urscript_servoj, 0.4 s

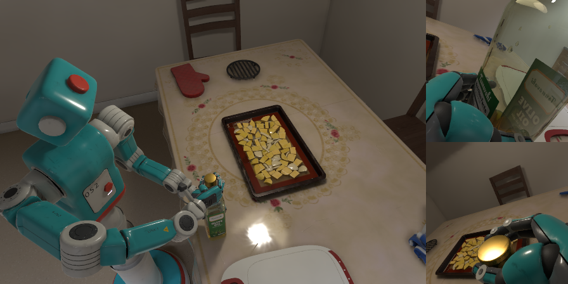R joints 104 7 -119 76 42 29 140, 348 159 1044, -59 78 -20, 80 60 0, 19, tips 10 15 82, 16 43 82, 3 44 83, -7 29 37, -14 27 34. L joints -17 9 1 117 6 -17 86, 347 150 876, 74 -63 -23, -64 -77 1, 58, tips 11 0 83, 14 -69 81, 3 -67 83, -8 -68 81, -19 -68 68. Torso joints 362. Camera 636 -228 1681, -39 57 -72, 86 51 -7
servoj([1.8089, 0.1305, -2.0701, 1.3223, 0.7254, 0.5094, 2.4445]) # right
rq_move(179) # right
set_thumb([0.010, 0.015, 0.082]) # right
set_index([0.016, 0.043, 0.082]) # right
set_middle([0.003, 0.044, 0.083]) # right
set_ring([-0.007, 0.029, 0.037]) # right
set_little([-0.014, 0.027, 0.034]) # right
servoj([-0.2973, 0.1618, 0.0200, 2.0470, 0.1050, -0.2897, 1.4926]) # left
rq_move(23) # left
set_thumb([0.011, 0.000, 0.083]) # left
set_index([0.014, -0.069, 0.081]) # left
set_middle([0.003, -0.067, 0.083]) # left
set_ring([-0.008, -0.068, 0.081]) # left
set_little([-0.019, -0.068, 0.068]) # left
set_torso([0.362])

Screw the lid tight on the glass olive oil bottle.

servoj([1.4237, 0.3019, -1.5276, 1.6680, 0.7009, -0.2056, 2.1012]) # right
rq_move(239) # right
set_thumb([0.011, 0.033, 0.077]) # right
set_index([0.015, 0.035, 0.080]) # right
set_middle([0.003, 0.035, 0.079]) # right
set_little([-0.014, 0.028, 0.034]) # right
servoj([-0.2976, 0.1602, 0.0190, 2.0371, 0.1064, -0.2817, 1.4937]) # left
rq_move(82) # left
set_thumb([0.014, -0.048, 0.071]) # left
set_index([0.013, -0.044, 0.083]) # left
set_middle([0.003, -0.051, 0.083]) # left
set_ring([-0.007, -0.063, 0.082]) # left
set_torso([0.364])
